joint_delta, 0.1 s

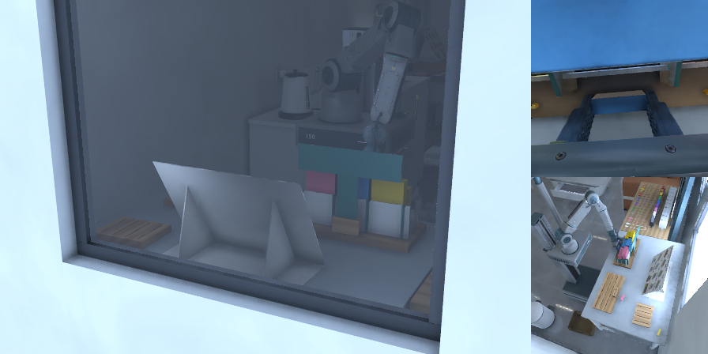R joints -57 53 -23 122 -63 -8 108, 442 239 828, 27 0 -96, 0 -100 0, 53. Torso joints 614. Base. Camera 2274 879 1507, -84 -45 -29, -47 88 -1

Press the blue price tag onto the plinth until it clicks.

R491517490493514489495490 B500500500
